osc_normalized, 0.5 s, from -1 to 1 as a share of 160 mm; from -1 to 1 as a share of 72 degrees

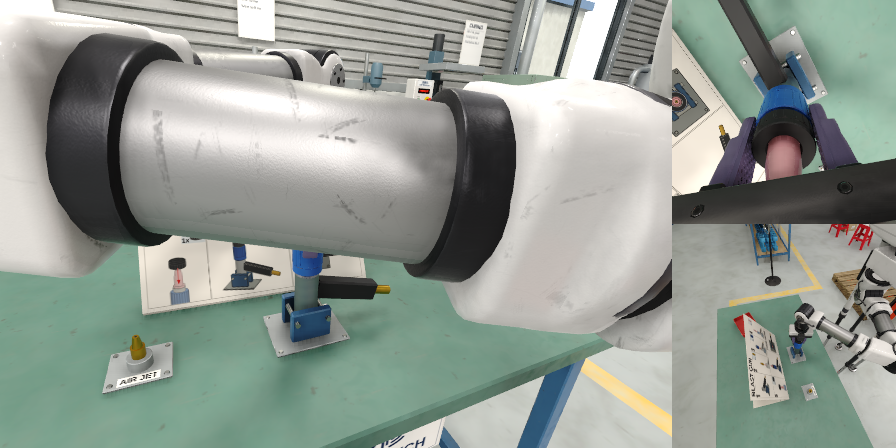R 628 44 161, 0 -1 -100, -93 38 -1, 45. Base. Camera 218 242 373, 80 -47 -37, -49 -87 6

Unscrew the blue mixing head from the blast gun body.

[0.003, -0.003, 0.014, -0.002, 0.007, 0.828, 0.36, 0.000, 0.000, 0.000]
